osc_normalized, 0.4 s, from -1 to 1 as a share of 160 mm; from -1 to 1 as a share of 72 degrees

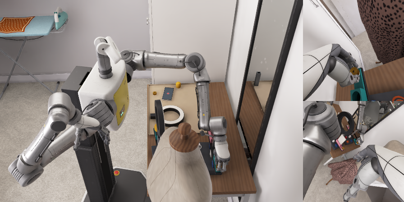R 130 -427 570, -3 -23 -97, 76 63 -17, 104, tips 9 -10 133, 25 112 135, 7 113 135, -11 113 131. L 659 -118 153, -2 -2 -100, -42 91 -1, 22, tips 15 -31 134, 26 -68 136, 7 -71 136, -11 -47 60. Base. Camera 588 -1190 1515, -19 73 -65, 98 22 -4

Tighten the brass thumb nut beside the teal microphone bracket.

[0.000, -0.003, -0.001, 0.000, 0.000, 0.000, -1.00, 0.000, 0.000, 0.000, 0.000, 0.000, 0.000, 0.000, 0.000, 0.000, 0.000, 0.000, 0.000, -0.005, -0.001, -0.008, 0.008, -0.003, 0.021, 0.60, 0.000, 0.042, 0.006, 0.002, -0.015, 0.003, 0.001, -0.034, 0.013, 0.000, 0.000, 0.000, 0.000, 0.000, 0.000]
